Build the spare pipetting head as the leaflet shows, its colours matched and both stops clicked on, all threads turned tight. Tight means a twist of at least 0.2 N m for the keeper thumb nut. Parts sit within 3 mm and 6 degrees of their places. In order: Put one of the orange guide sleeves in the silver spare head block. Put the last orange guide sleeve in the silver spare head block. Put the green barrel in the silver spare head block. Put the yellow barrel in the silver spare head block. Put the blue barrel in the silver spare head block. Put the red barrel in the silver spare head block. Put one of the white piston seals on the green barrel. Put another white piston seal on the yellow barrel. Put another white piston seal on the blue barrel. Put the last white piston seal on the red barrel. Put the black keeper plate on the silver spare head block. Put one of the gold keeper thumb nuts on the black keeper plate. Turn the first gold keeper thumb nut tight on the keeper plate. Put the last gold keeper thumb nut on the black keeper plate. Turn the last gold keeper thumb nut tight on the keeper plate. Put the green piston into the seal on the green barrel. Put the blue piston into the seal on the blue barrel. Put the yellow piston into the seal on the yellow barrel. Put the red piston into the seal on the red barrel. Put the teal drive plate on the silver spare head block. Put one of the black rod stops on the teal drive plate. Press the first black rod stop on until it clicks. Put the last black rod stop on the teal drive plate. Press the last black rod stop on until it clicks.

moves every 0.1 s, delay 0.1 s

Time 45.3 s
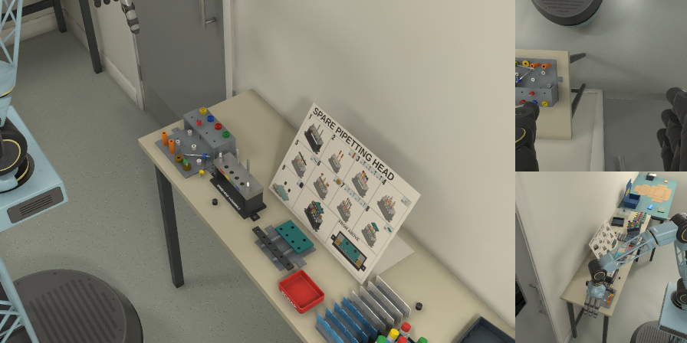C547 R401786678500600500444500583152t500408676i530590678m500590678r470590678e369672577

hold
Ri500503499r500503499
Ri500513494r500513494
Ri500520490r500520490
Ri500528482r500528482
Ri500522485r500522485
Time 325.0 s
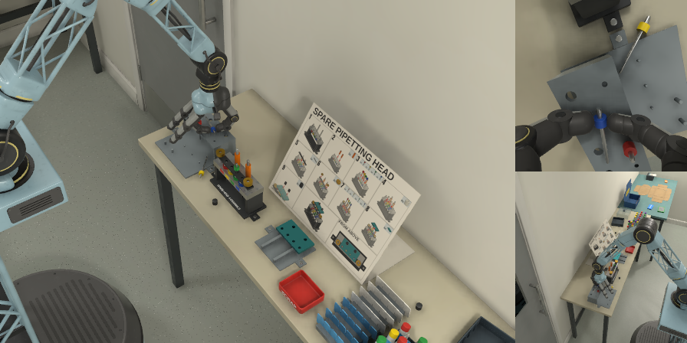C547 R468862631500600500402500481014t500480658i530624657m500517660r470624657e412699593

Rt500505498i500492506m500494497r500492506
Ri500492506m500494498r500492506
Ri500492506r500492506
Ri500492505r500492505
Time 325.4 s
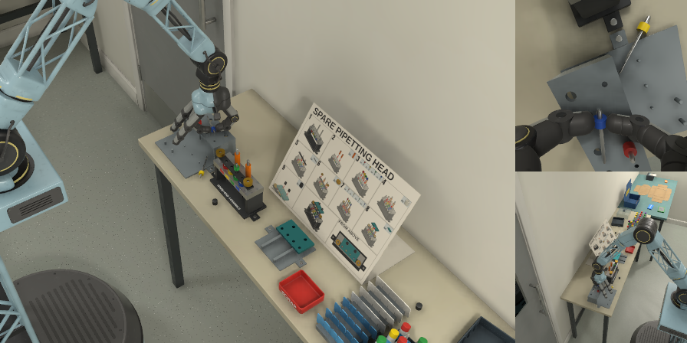C547 R468862631500600500402500481011t500481657i530615665m500515659r470615665e412699593

Ri500492505m500493498r500492505
Ri500492505r500492505
R500498500t500508496i500494503m500487493r500494504
R500495500t500514493i500497502m500479487r500496502
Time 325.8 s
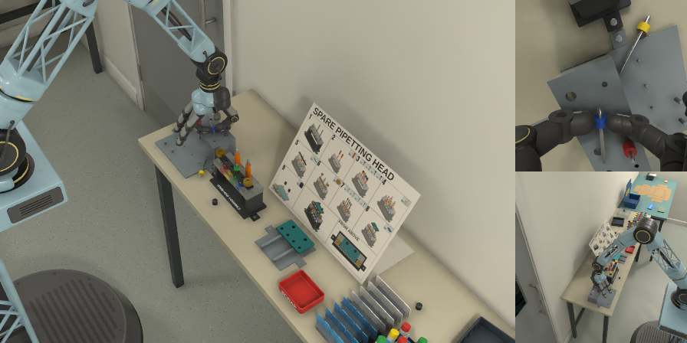C547 R468862631500600500402500481011t500481657i530605671m500515660r470606671e412699593

R500489500t500516491i500497501m500476484
R500483500t500516491i500496502m500475484r500498501
R500475500r500496502
R500468500i500495502r500495502
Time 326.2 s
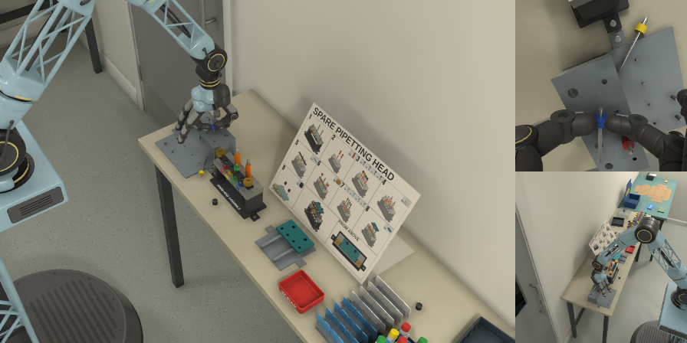C547 R468858631500600500402500481007t500483656i530600674m500514659r470601673e410697591

R500462500r500497501
R500460499i500497501r500497501
R500456500
R500450500
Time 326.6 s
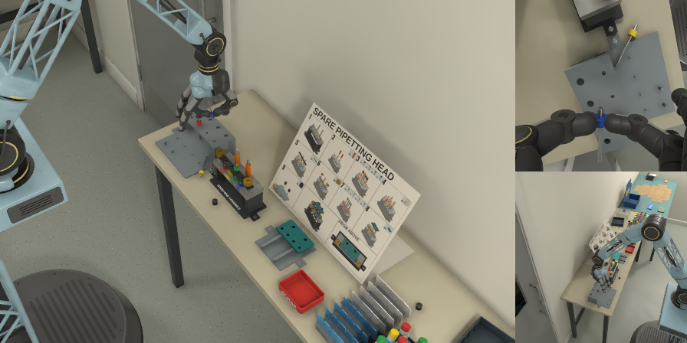C547 R468844631500600500402500481007t500483657i530595676m500514659r470597675e403690586

R502449495e475481485
R505453486499502501500
R508466483497506502500
R507481486493512504500
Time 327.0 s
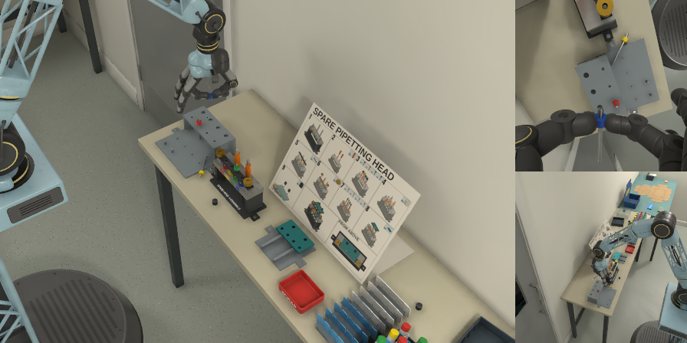C547 R469824628500600500402500482007t500483657i530595676m500514659r470596676e394682580

R505494492491516505500
R504498495490517506500
R504498493491517505500
R505498492491518505500
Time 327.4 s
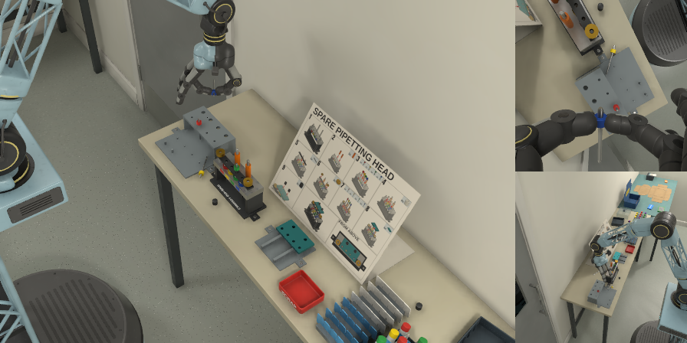C547 R471819624493599491400493501007t500483657i530595676m500514659r470596676e395683582

R504499493491518505500
R505499492490517506500
R505499491490517506500
R506499490491517505500
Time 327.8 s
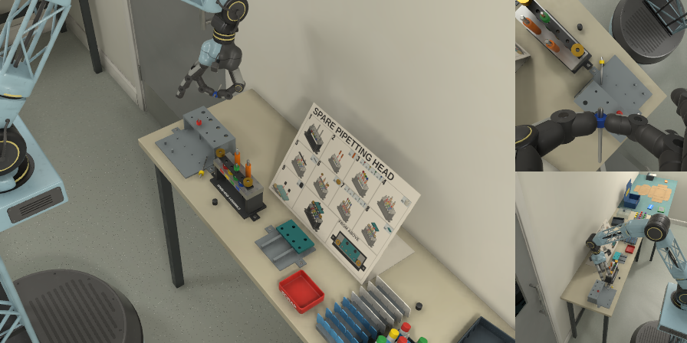C547 R472818621482597482404487527007t500483657i530595676m500514659r470596676e399688587

R506499490491517505500
R505499489491517505500
R506500489491518505500
R506501489491518505500
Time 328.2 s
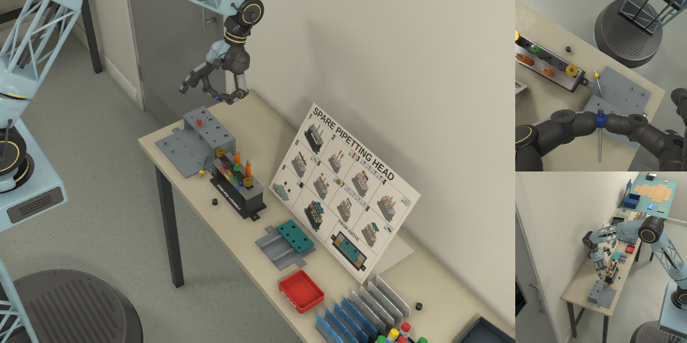C547 R474817616470592476415486550007t500483657i530595676m500514659r470596676e405693591

R506501487491517506500
R506501487491517506500
R507501487491517505500e517518509
R507501487490517505500
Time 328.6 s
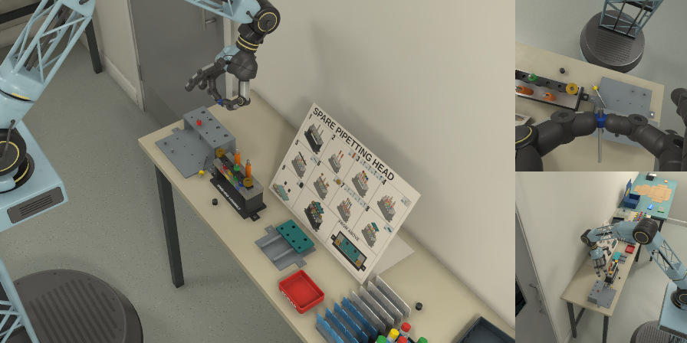C547 R476818612457586474431487571007t500483657i530595676m500514659r470596676e412700594

R506501488491517505500
R506501487491518506500
R506500486491518505500
R506501487491517505500
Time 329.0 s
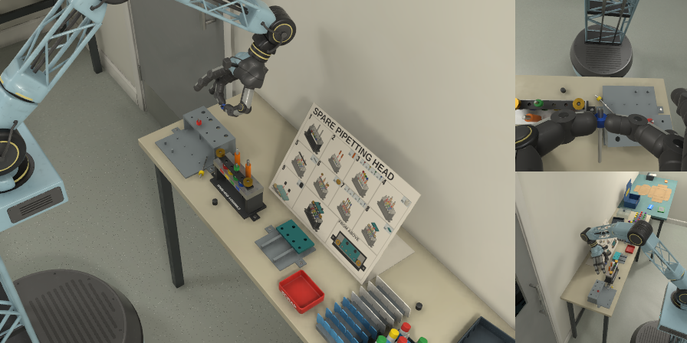C547 R478818606445580475451493587007t500483657i530595676m500514659r470596676e419707596

R506501487493517506500
R507501485498517508500
R507501484502517510500
R506501484504517510500
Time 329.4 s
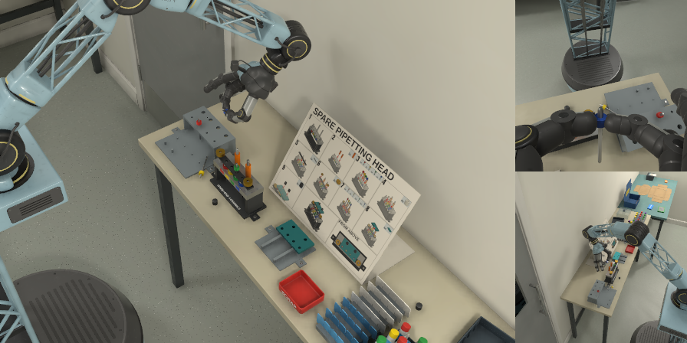C547 R480818602433572483474498596007t500483657i530595676m500514659r470596676e427713594

R506501485504518510500
R506501486504518510500
R506502485504518510500e519514480
R506502485504518510500
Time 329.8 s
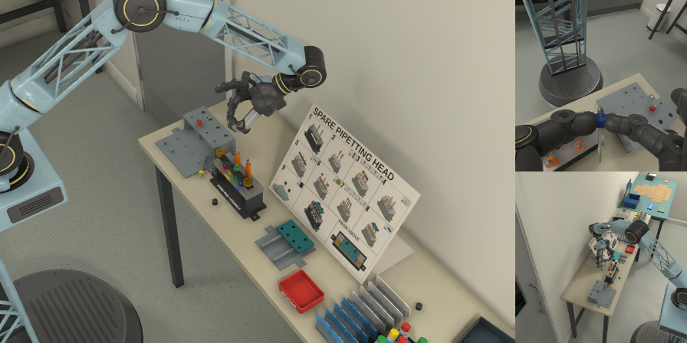C547 R483818596422563504498491600007t500483657i530595676m500514659r470596676e435719585

R505501485504518510500
R505501484504517510500
R505501485504517509500e514506464
R505501486504518509500e514504453
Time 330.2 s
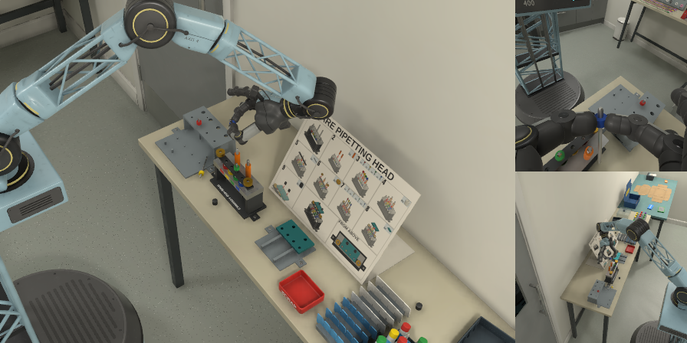C547 R485818591419551527524487596007t500483657i530595676m500514659r470596676e442723576

R505501485504518509500e512502446
R505501484504518510500e510503445
R504500488504514508500e507503457
R502500493502508504500e503501476
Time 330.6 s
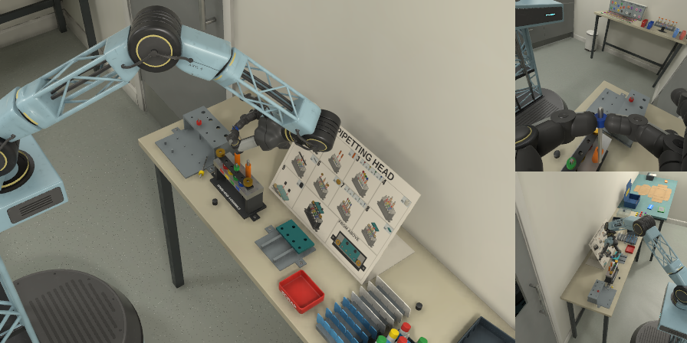C547 R487818585422539549548487587007t500483657i530595676m500514659r470596676e446725556

Re500499493
hold
hold
hold
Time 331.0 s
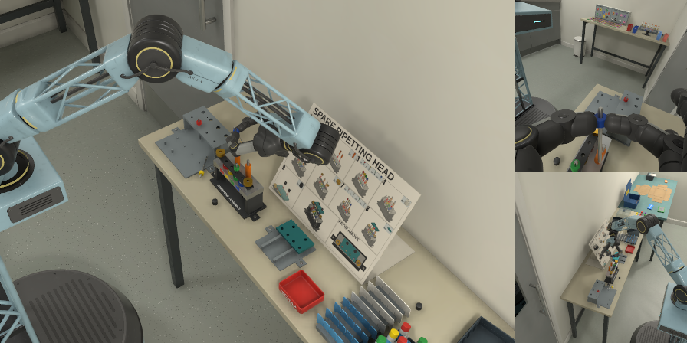C547 R487818584424535555554487583007t500483657i530595676m500514659r470596676e447725550

hold
R501500495502507504500e501501479
R503501489503514507500e502503458
R504503484504518509500e501504450
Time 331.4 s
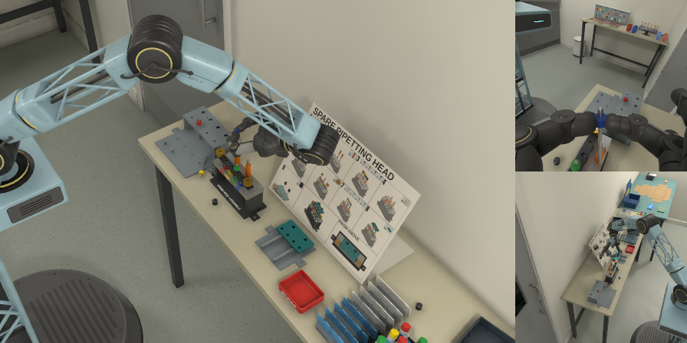C547 R487818584425534557556487582007t500483657i530595676m500514659r470596676e447725548

R504503487505518510500
R502504490505518510500
R502505489504518510500e498503468
R502505489504518509500e495501463
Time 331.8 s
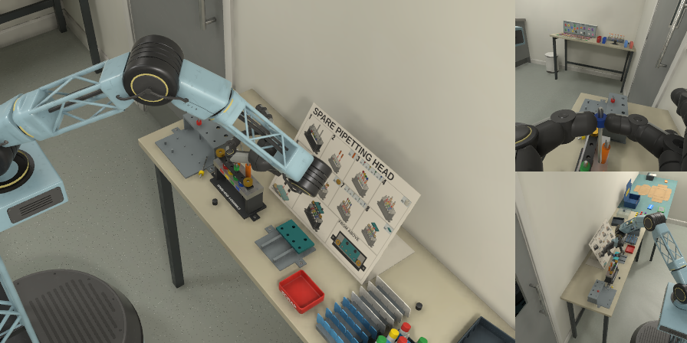C547 R489819579437521575575492565007t500483657i530595676m500514659r470596676e447727532

R502507490504518509500e496503466
R503515489503514507500
R504523487502509505500
R504525490501505503500
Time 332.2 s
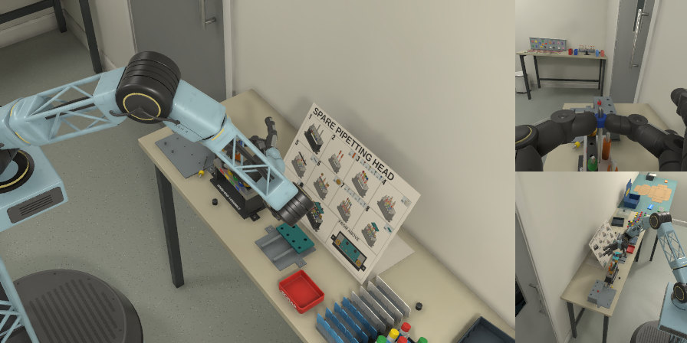C547 R490823575455510589589499546007t500483657i530595676m500514659r470596676e446729520

R502522494
R500513499
hold
hold
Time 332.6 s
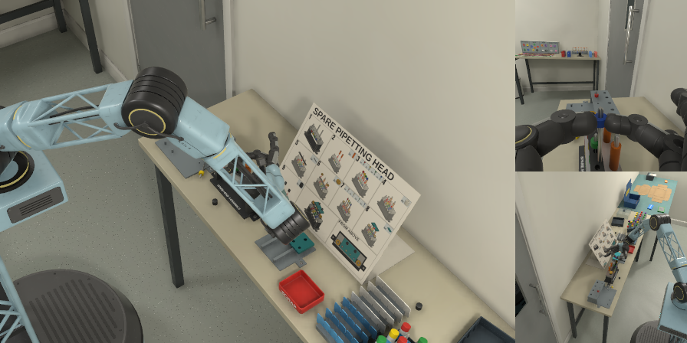C547 R491831572458508591591501542007t500483657i530595676m500514659r470596676e449735517

hold
hold
R499502500499500501500
R499505500499500502500
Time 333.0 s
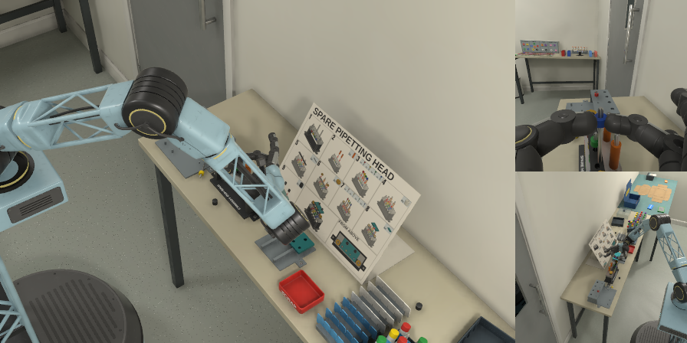C547 R491831572458508591591501542007t500483657i530595676m500514659r470596676e449735517

R499506500
R500506500500500501500t500514492i500499500m500475483r500499501
R500505500
R500505500
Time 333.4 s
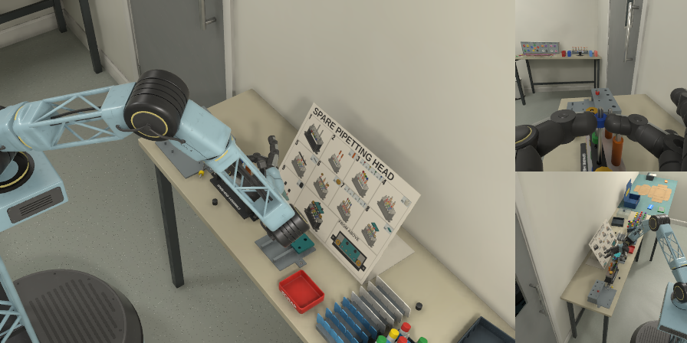C547 R491833572458508590591503542007t500483657i530594676m500514659r470595676e449737517

R500503500
hold
hold
R500504500
R500508500501500501500
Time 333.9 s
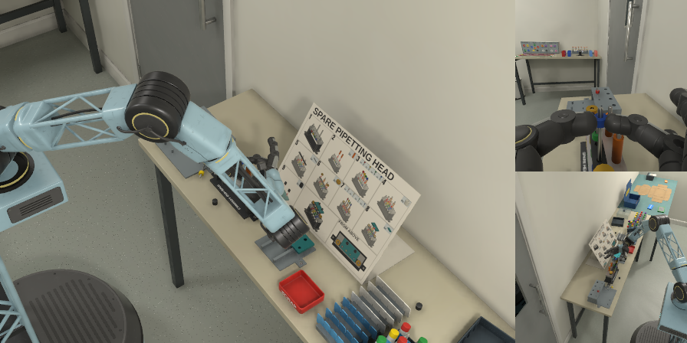C547 R491835572458508590591503542007t500483657i530594676m500514659r470595677e450738517

R500514500
R500517500
R499520500
R499520501
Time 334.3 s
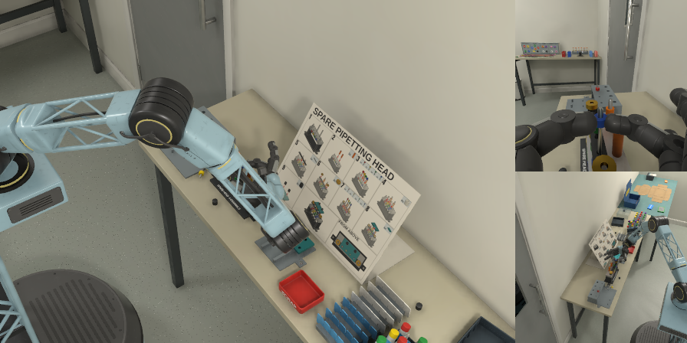C547 R491839572458507590591503542007t500483657i530594676m500514659r470595677e452742516

R500517500
R500513500
R500507500e502504503
hold
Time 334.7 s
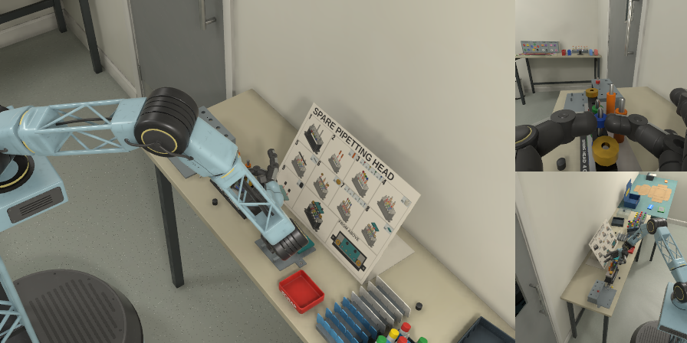C547 R491846572458506590591503542007t500483657i530594676m500514659r470595677e454748515

hold
hold
R500500500
Rt500507497m500486493
Rt500501500m500499500
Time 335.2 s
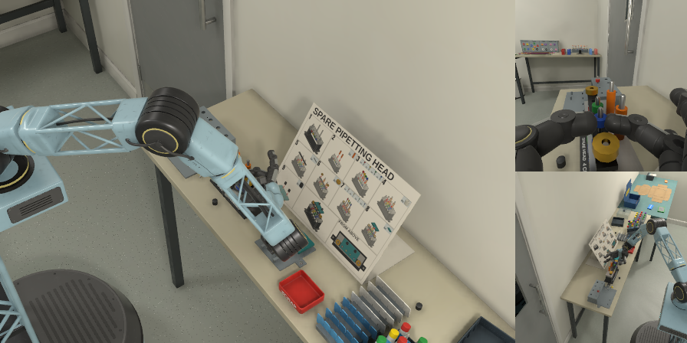C547 R491847572458507591591503542007t500483657i530594676m500514659r470595677e454748516

Rt500499500m500500501
Rm500500499
Rt500499499m500500499
Rt500499499i500502499m500501499r500502499
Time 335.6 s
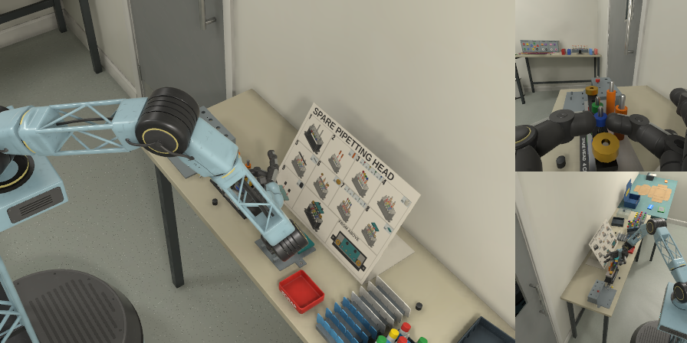C547 R491847572458507591591503542011t500482657i530594676m500515661r470595677e454748516

Rt500495500i500504498m500505499r500504498
Rt500493500i500517491m500507499r500516491
Rt500495501i500520489m500505500r500517490
Rt500498501i500517490r500516490
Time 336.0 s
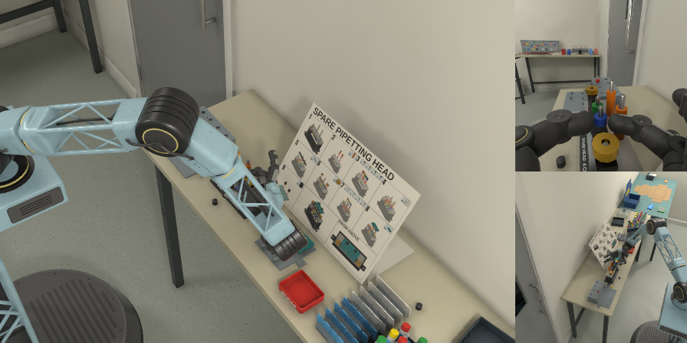C547 R491847572458507591591503542018t500478657i530599674m500519659r470600674e454748516

R499495500i500515489r500516489
R499486501i500511492r500512490
R496477503499502500500r500509493
R492473507497505500500i500504497
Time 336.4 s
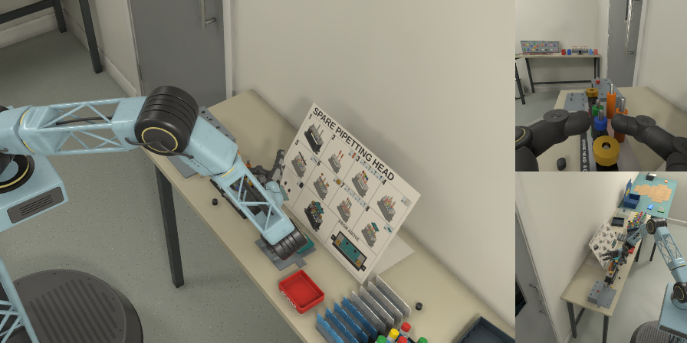C547 R491845573458507591591504542023t500476658i530620660m500522659r470620661e453746516

R489478508494509500500i500501499r500502498
R490485506491512500500
R492492504489515500500r500500499
R492494504488516500500i500502498r500505496
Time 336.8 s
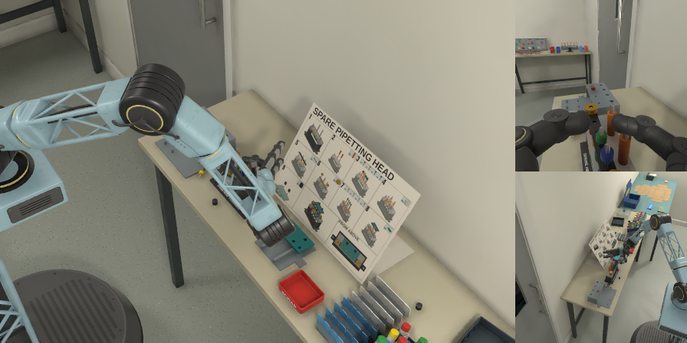C547 R488837575468513594595506531023t500476658i530623658m500522660r470622660e447731517

R491495505488517501500r500505496e474457513
R491495506488517501500
R491496507487516501500
R491496507487516500500
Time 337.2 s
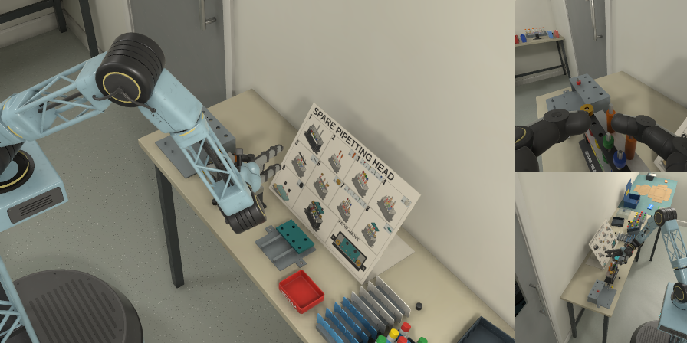C547 R485835577490528595599511507023t500476658i530623659m500522660r470624658e437714521

R490497508488516500500
R489497508488516500500
R489498509488516501500
R489498510487516501500
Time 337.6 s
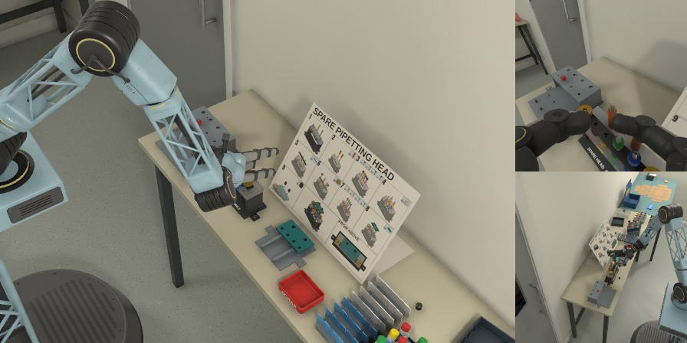C547 R482834580511544589598511483023t500476658i530623659m500522660r470625657e425700528

R489498510487517500500
R490498509487517500500
R489498509488516500500
R490498510488516501500
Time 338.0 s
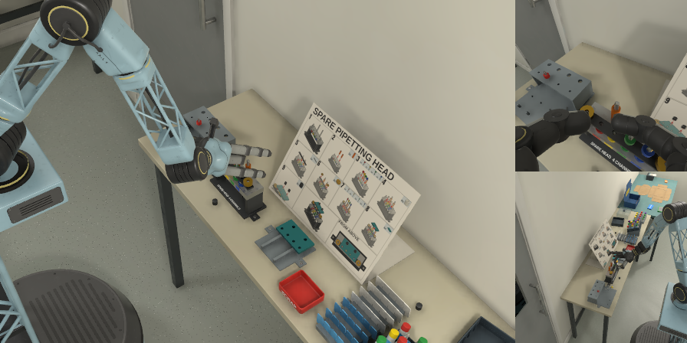C547 R478834584530558576591507459023t500476658i530623659m500522660r470625657e412688536

R489499510489516503500
R489499510491517506500
R490499510493516509500
R492499510494516510500
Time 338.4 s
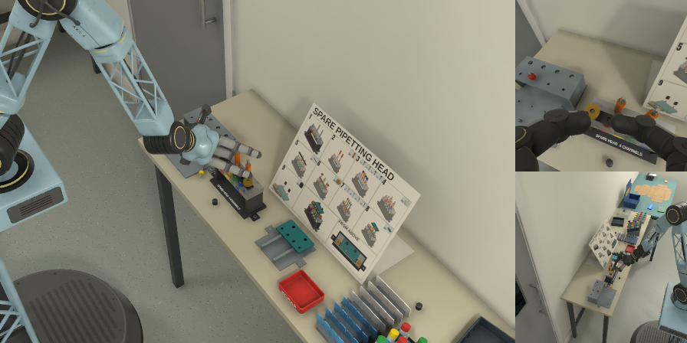C547 R474834587542569558579504439022t500476658i530623659m500522660r470625657e399680545

R492499509494516511500
R492500509494517511500
R493501509494516511500
R493502509494516511500
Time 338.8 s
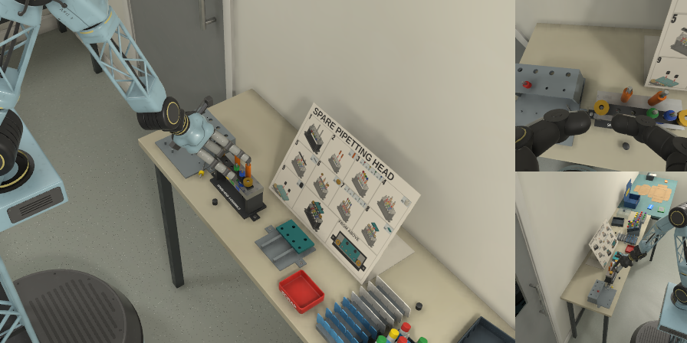C547 R471834590543580543562509422022t500476658i530623659m500522660r470625657e391676550

R495502507494513509500
R496501504496509506500
R498501502498505503500
R499501501499503502500
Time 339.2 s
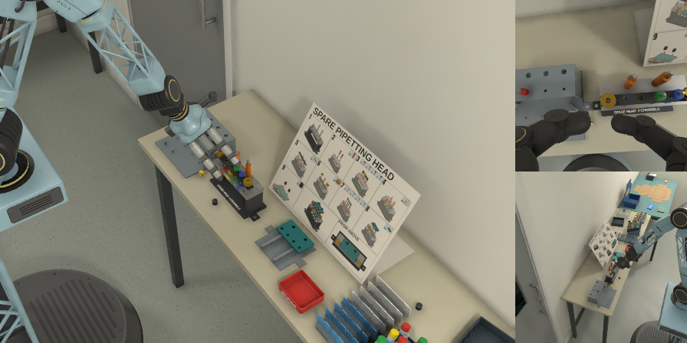C547 R468835593539587530545510411022t500476658i530623659m500522660r470625657e388674551

R498502503499503502500
R498501502498503503500
R499501502499504503500
R500501500499504502500
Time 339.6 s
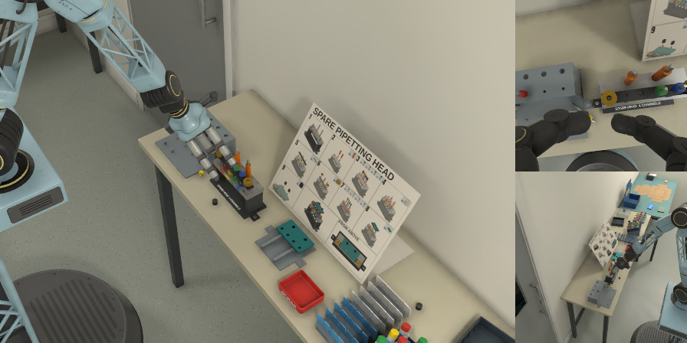C547 R468836594538589526540510409022t500476658i530623659m500522660r470625657e389675549

R499501501499504502500e511505474
R497501505498506504500
R497501504496511507500
R496504505495515511500
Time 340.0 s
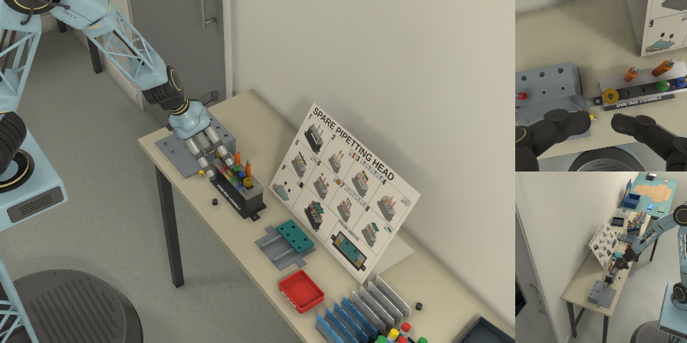C547 R467836594536590522535509407022t500476658i530623659m500522660r470625657e392676540

R494506509495517512500
R494507508495516511500
R495507506494516511500
R494511507495515510500
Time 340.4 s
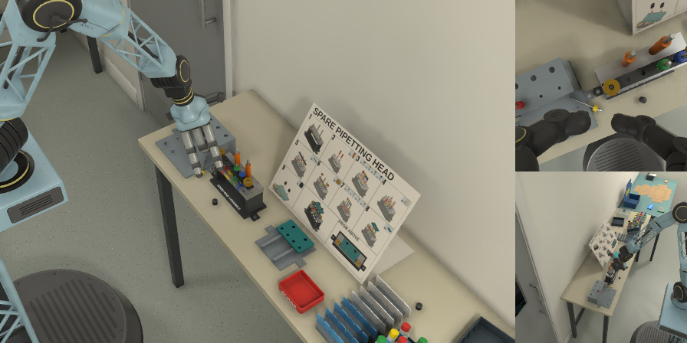C547 R465838596526596509512506401022t500476658i530623659m500522660r470625657e401681535

R493519509496512508500
R490532510497508505500
R491545509
R493554507
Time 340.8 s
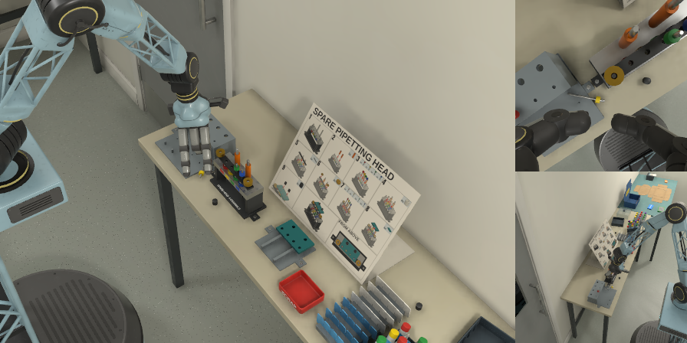C547 R462845599516599500494501400022t500476658i530623659m500522660r470625657e411687539

R496555504500500500500
R498546501
R499534500e517517524
R499519500e508509516
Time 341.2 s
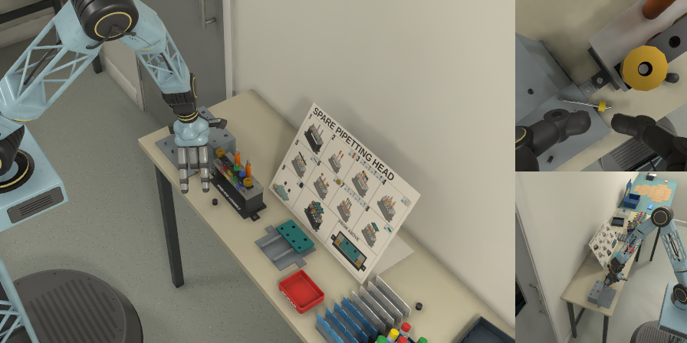C547 R460866601514599499493500400022t500476658i530623659m500522660r470625657e424698550

R499508500e503504509
Re500500503
hold
hold
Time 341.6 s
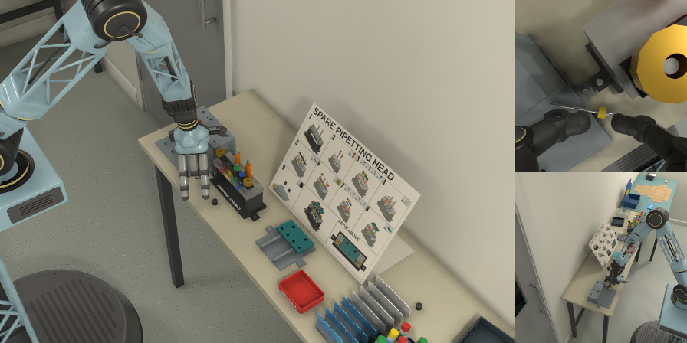C547 R460871601515599499493500400022t500476658i530623659m500522660r470625657e427700554

R501492500
R500481500
R500467500
R500457500
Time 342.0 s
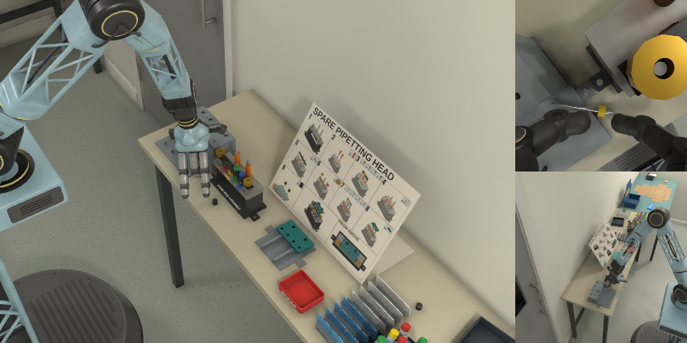C547 R460868601515599499493500400022t500476658i530623659m500522660r470625657e425698553

R501450500
R500446499
R500445500
R500445500
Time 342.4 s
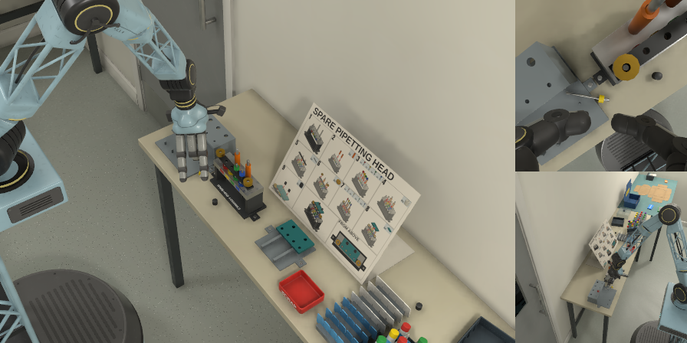C547 R460850601515599499493500400022t500476658i530623659m500522660r470625657e413688543

R500445500
R500446500
R500448500
R500453500
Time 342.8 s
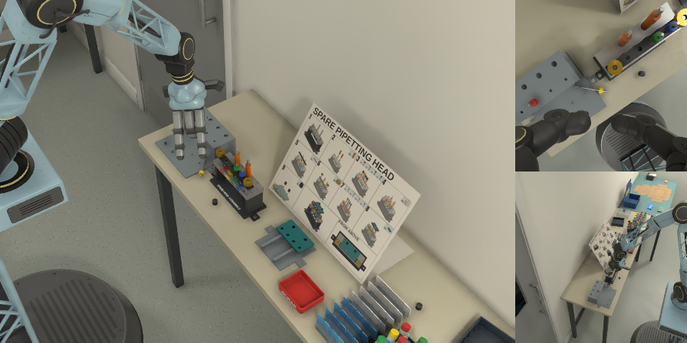C547 R460828601516599499493500400022t500476658i530623659m500522660r470625657e398679536

R500463500
R501475500
R501488500
hold
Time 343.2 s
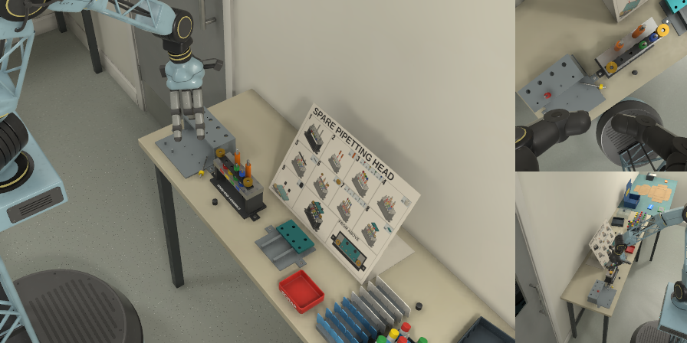C547 R460812601515599499493500400022t500476658i530623659m500522660r470625657e386674534

hold
hold
hold
R501500500
R503500500500500499500
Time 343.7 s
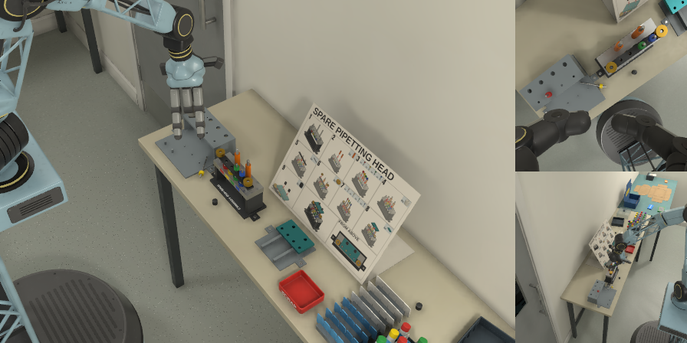C547 R460811601515599499493500400022t500476658i530623659m500522660r470625657e386674534

R506500501501500498500
R508499502501499497500
R510499502501499496500
R512500503500499495500
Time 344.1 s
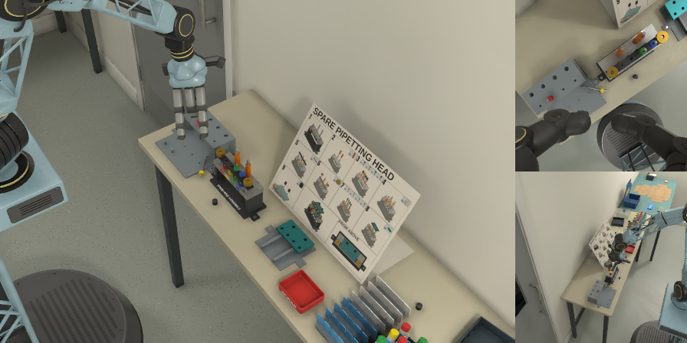C547 R463811601518598500494501400022t500476658i530623659m500522660r470625657e386674534

R513500504501499494500
R515499505501499493500
R517498505501499493500
R518498507502498492500e503501503
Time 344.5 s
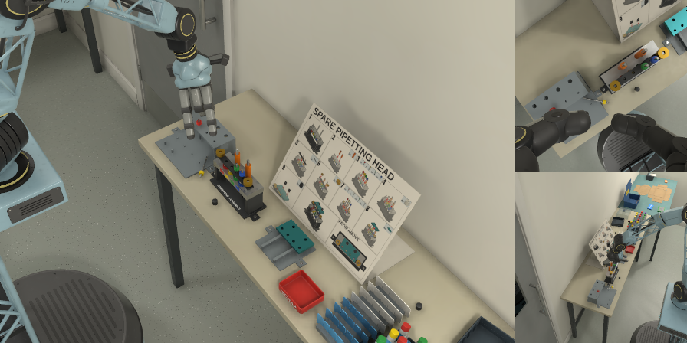C547 R468811603526597501495502400022t500476658i530623659m500522660r470625657e387674536

R520498509502498491500e503501502
R520497509503497491500
R520496512503496491500
R520496514504496491500
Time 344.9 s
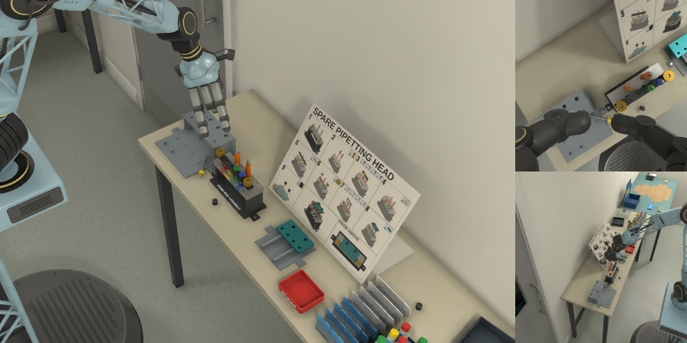C547 R477810606536593505500506400022t500476658i530623659m500522660r470625657e388675537

R520496516504496490500
R519495518505495490500e503501506
R517495520505494491500
R516495521505493492500
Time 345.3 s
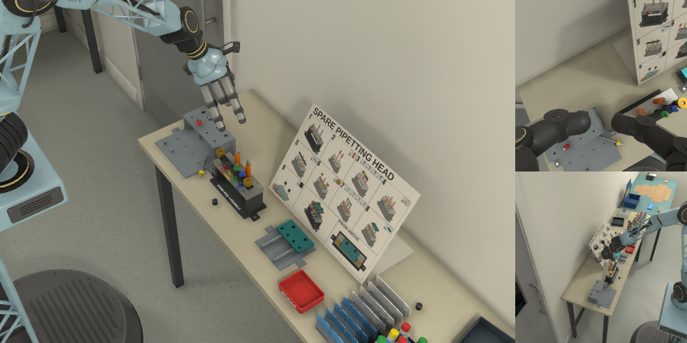C547 R485808613547587513507511401022t500476658i530623659m500522660r470625657e390675539

R514495524506492492500
R511495526506491492500
R507495526506490493500
R504496528506489494500
